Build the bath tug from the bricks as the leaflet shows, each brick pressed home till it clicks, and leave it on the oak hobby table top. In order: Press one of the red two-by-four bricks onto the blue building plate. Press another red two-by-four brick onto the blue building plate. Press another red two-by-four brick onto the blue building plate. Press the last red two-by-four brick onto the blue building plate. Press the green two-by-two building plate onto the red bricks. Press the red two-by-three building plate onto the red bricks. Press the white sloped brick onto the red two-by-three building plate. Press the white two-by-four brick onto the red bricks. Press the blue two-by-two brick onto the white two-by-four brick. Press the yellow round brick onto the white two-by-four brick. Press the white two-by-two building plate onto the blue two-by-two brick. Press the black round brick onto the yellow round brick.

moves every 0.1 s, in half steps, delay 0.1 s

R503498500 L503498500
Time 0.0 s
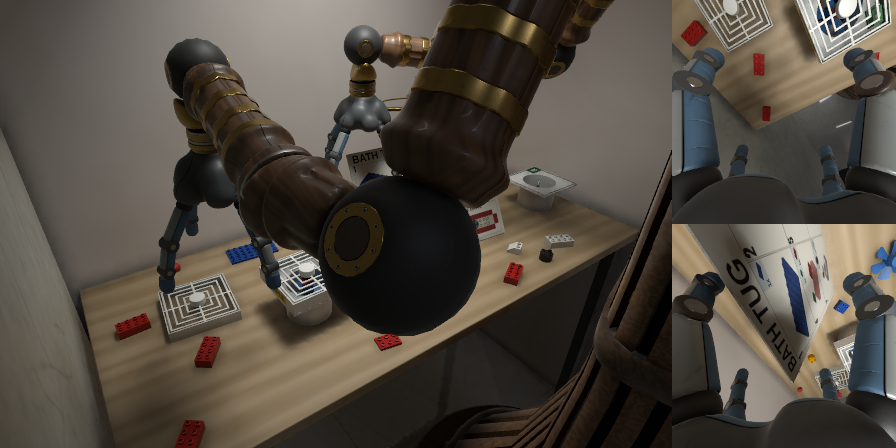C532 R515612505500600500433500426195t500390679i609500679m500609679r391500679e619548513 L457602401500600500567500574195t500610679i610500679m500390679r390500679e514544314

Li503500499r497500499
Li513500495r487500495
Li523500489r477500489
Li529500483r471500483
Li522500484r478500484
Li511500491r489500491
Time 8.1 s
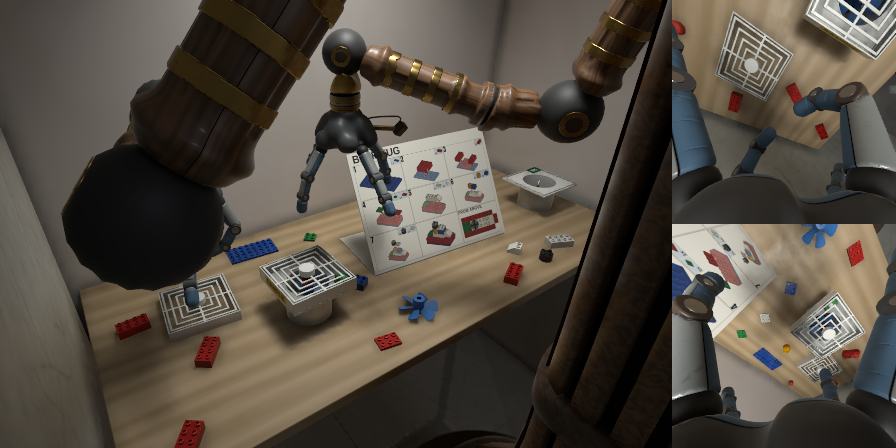C532 R506608467500600500416500446195t500390679i646500657m500609679r354500657e606561446 L434619423500600500597500523042t500531663i646500657m500469663r354500657e467540325

hold
hold
hold
hold
hold
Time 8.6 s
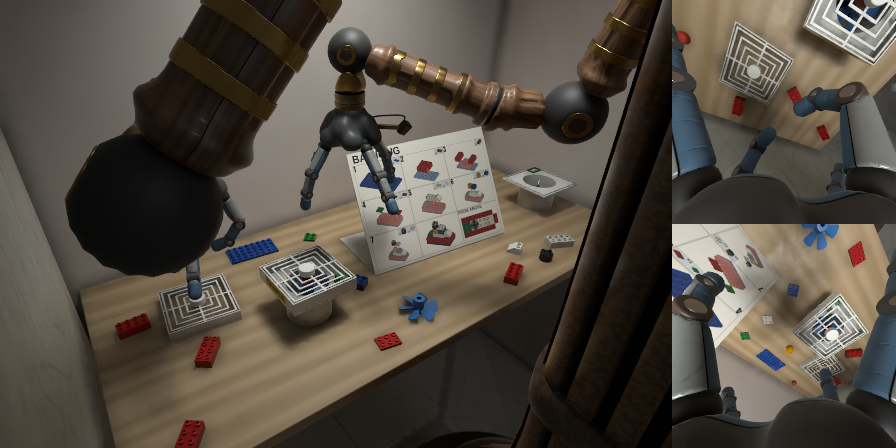C532 R507608468500600500416500446195t500390679i646500657m500609679r354500657e606561447 L436618424500600500597500523042t500531663i646500657m500469663r354500657e467540325

hold
hold
hold
hold
hold
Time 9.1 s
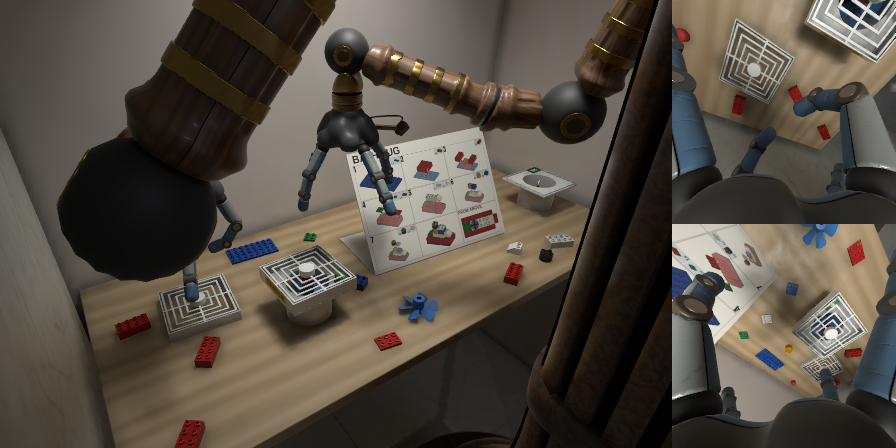C532 R507608468500600500416500446195t500390679i646500657m500609679r354500657e606561447 L435618424500600500597500523042t500531663i646500657m500469663r354500657e467540325

hold
L501500494
L500502491
L503502490
L505504487e508506498
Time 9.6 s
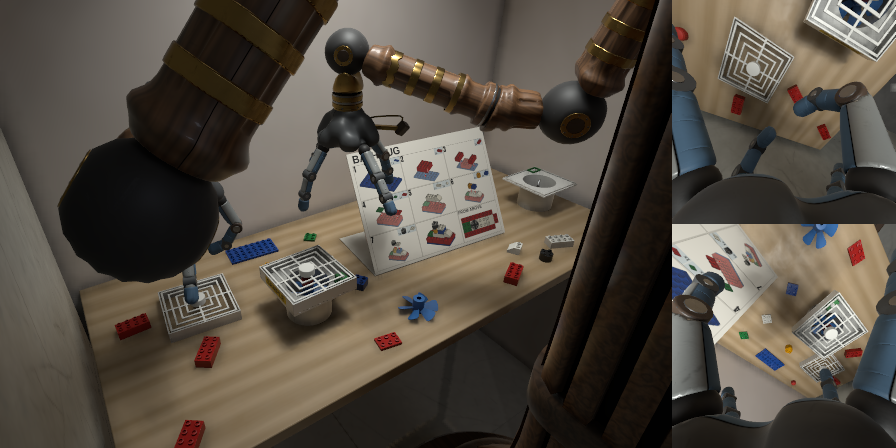C532 R506608468500600500416500446195t500390679i646500657m500609679r354500657e606561447 L435619423500600500597500523042t500531663i646500657m500469663r354500657e467540324

L505506482498500499500e514508496
L504508480e514506496
L503508477498500499500e514506491
L507510474e516508491
L508512472498500499500e520508488
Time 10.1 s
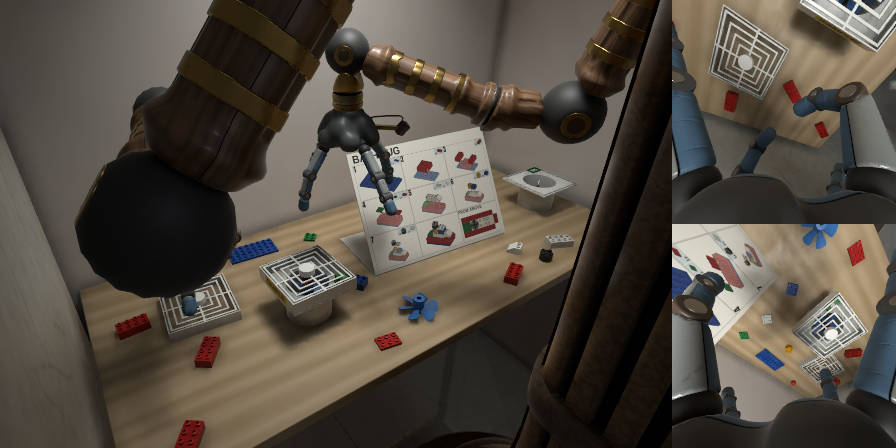C532 R507608468500600500416500446195t500390679i646500657m500609679r354500657e606561447 L435622417501600499597500523042t500531663i646500657m500469663r354500657e472542320

L507512470e522508489
L509514466498500499500e524510488
L510514464496500498500e526510489
L510514464e526512489
L512516465498500499500e529512488
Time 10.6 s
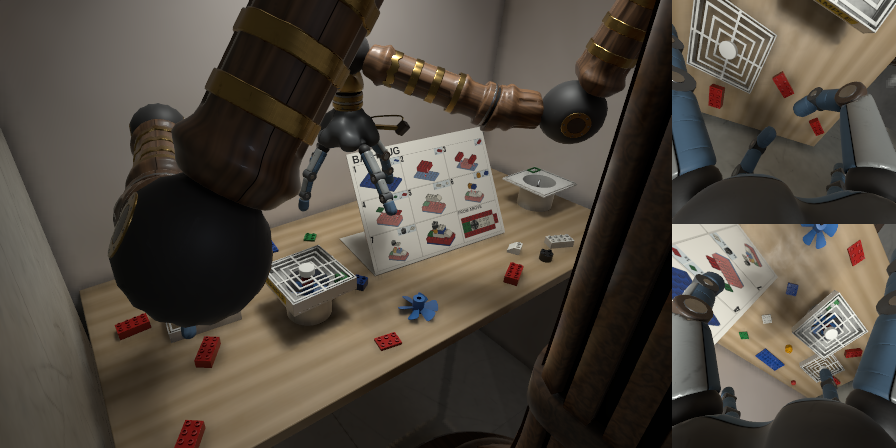C532 R507608468500600500416500446195t500390679i646500657m500609679r354500657e606561447 L437626408502600497597499523042t500531663i646500657m500469663r354500657e480545316

L513516464498502499500e533512488
L515516463496502498500e535512489
L517516464e536514492
L516516466499500497500e540514492
L518516467499500497500e541514495
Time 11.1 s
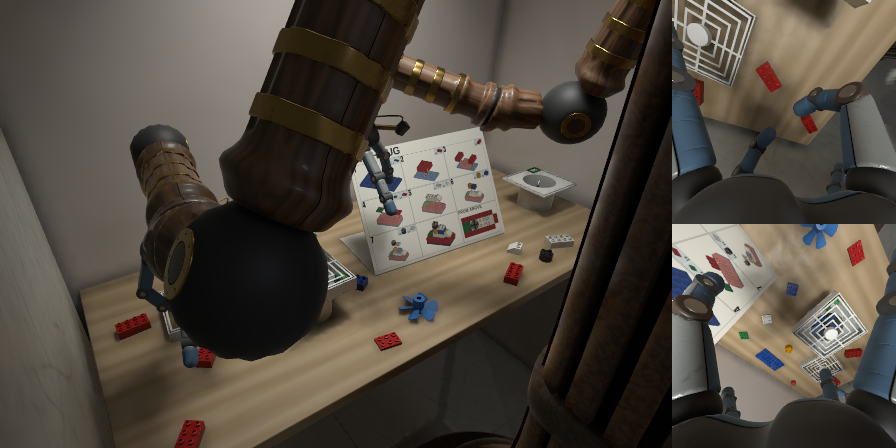C532 R507608468500600500416500446195t500390679i646500657m500609679r354500657e606561447 L441631398504600496598497522042t500531663i646500657m500469663r354500657e491548311

L519516465496500498500e540514497
L520514467e542514498
L521514470499502497500e544514499
L520514472e544516503
L520512475499500497500e545516506
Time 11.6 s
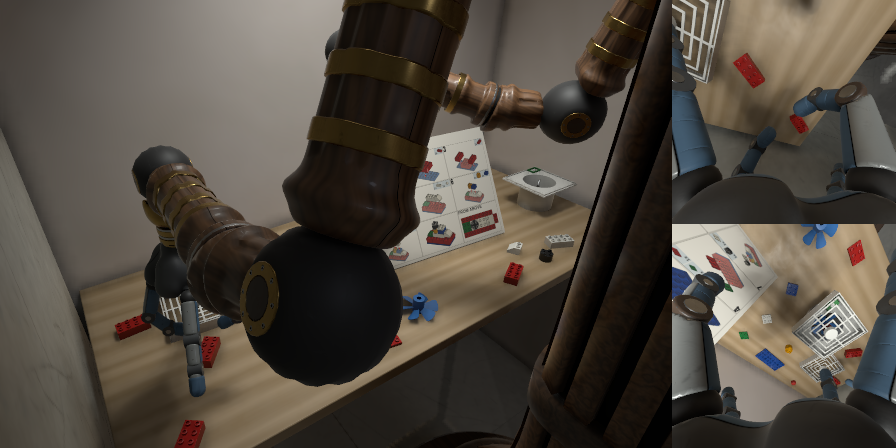C532 R507608468500600500416500446195t500390679i646500657m500609679r354500657e606561447 L446636389506600495598495521042t500531663i646500657m500469663r354500657e503552310

L519510476499500497500e544514508
L519510478501502498500e544514510
L518510483e544514512
L516508483500502500500e542514516
L515506485501502498500e541514517
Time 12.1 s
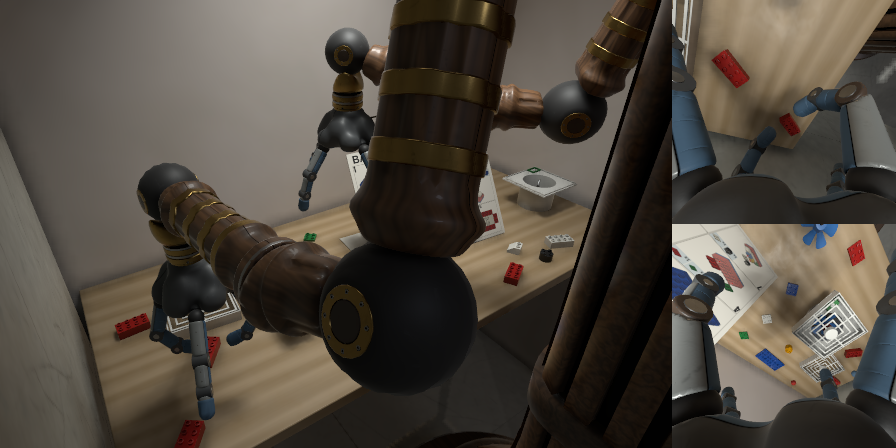C532 R507608468500600500416500446195t500390679i646500657m500609679r354500657e606561447 L450639384507600496598494519042t500531663i646500657m500469663r354500657e516555311

L514506487e540514519
L513504489e538514523
L512504490500502500500e537512524
L509502491502502501500e535512523
L506500494e531512526
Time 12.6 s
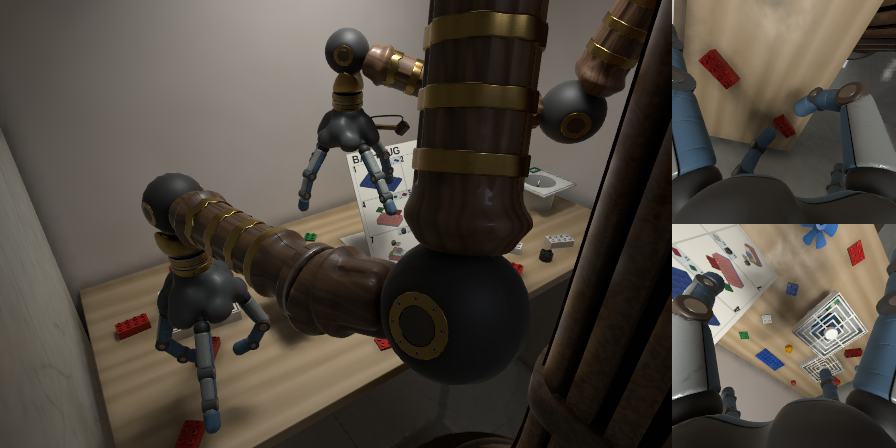C532 R507608468500600500416500446195t500390679i646500657m500609679r354500657e606561447 L453641381507600497598493518042t500531663i646500657m500469663r354500657e527558316

L503500495502502501500e528512529
L501500494e526510528
L500498496e523510528
L500496496502502501500e522508527
L497494496e520508527
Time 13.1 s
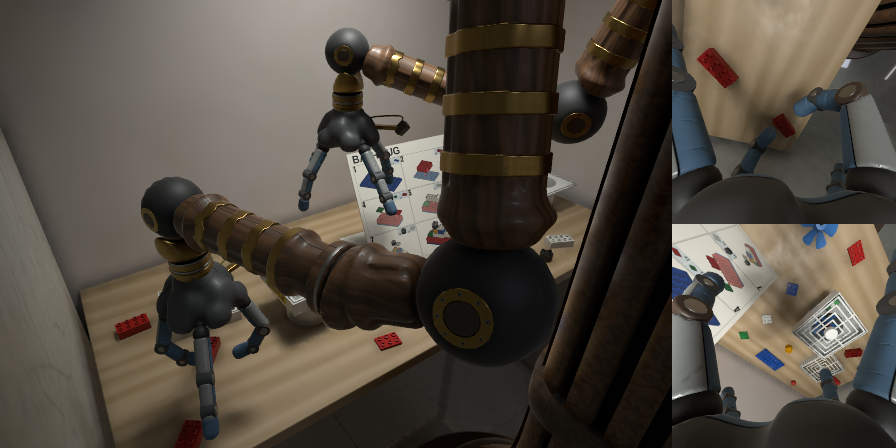C532 R506608468500600500416500446195t500390679i646500657m500609679r354500657e606561447 L452641379507600499598493516042t500531663i646500657m500469663r354500657e534561323

L493494496501500503500e516508529
L494494494501500503500e514508528
L494494494501502503500e514508525
L491494495e511506526
L491492495501500503500e506506526
